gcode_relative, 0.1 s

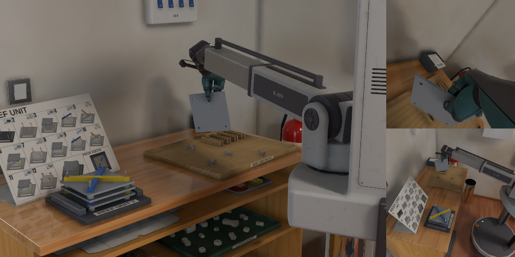R 692 -586 208, 2 -4 -100, -3 -100 4, 0, tips 16 39 121, 24 53 121, 6 53 122, -8 29 71, -16 29 62. Base. Camera -170 1301 627, 43 -87 -25, -90 -44 -1

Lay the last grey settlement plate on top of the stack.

G91 G1 X7.5 Y21.2 Z6.9 A-0.1 B3.0 C5.0 S0.0
